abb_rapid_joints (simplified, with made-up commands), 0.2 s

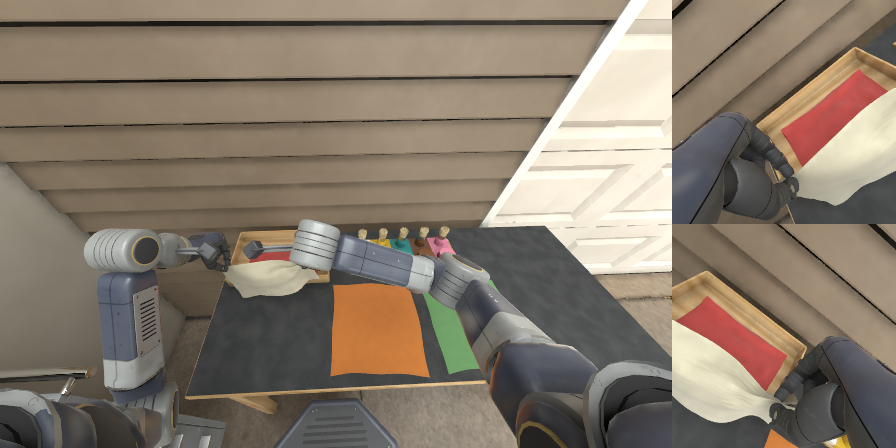R joints 5 60 -70 103 26 -100 72, 443 65 195, 0 8 -100, 100 10 0, 0, tips 15 39 123, 17 54 124, 7 45 62, -11 43 56, -22 42 51. L joints 53 30 -38 118 34 -103 1, 443 265 192, -2 -8 -100, -99 10 1, 0, tips 16 -40 123, 16 -55 124, 7 -45 63, -10 -43 56, -22 -42 51. Torso joints 609. Base. Camera 113 -2 671, 70 -3 -72, -4 -100 0
T_ROB_R: MoveAbsJ [5.0,59.6,-70.0,103.2,25.6,-99.9,71.7], v10, fine, tool0;
T_ROB_R: g_MoveTo 0.0;
T_ROB_R: Set_thumb [15.0,38.6,122.6];
T_ROB_R: Set_index [16.5,54.3,123.5];
T_ROB_R: Set_middle [6.7,44.8,62.5];
T_ROB_R: Set_ring [-10.5,42.9,56.1];
T_ROB_R: Set_little [-22.0,41.8,50.9];
T_ROB_L: MoveAbsJ [53.0,29.6,-37.6,118.4,33.6,-102.8,1.4], v10, fine, tool0;
T_ROB_L: g_MoveTo 0.0;
T_ROB_L: Set_thumb [16.1,-40.3,122.8];
T_ROB_L: Set_index [16.4,-54.6,124.0];
T_ROB_L: Set_middle [6.7,-44.7,62.8];
T_ROB_L: Set_ring [-10.1,-43.3,55.7];
T_ROB_L: Set_little [-22.0,-41.9,50.8];
Set_torso [608.5];
Set_base [0.0,0.0,0.0];

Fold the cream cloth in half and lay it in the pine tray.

T_ROB_R: MoveAbsJ [5.3,61.0,-68.1,100.7,27.2,-98.3,68.9], v100, fine, tool0;
T_ROB_R: Set_thumb [16.2,47.5,119.5];
T_ROB_R: Set_index [17.5,46.3,120.4];
T_ROB_R: Set_middle [6.7,44.6,63.2];
T_ROB_R: Set_ring [-10.7,43.2,56.0];
T_ROB_R: Set_little [-21.3,41.1,51.2];
T_ROB_L: MoveAbsJ [50.6,33.1,-36.8,115.6,34.5,-102.2,3.2], v100, fine, tool0;
T_ROB_L: Set_thumb [16.5,-49.4,119.5];
T_ROB_L: Set_index [18.4,-45.2,120.5];
T_ROB_L: Set_middle [6.6,-44.6,63.1];
T_ROB_L: Set_ring [-10.3,-43.5,55.6];
T_ROB_L: Set_little [-21.6,-41.9,50.7];
Set_base [0.0,-0.1,0.0];
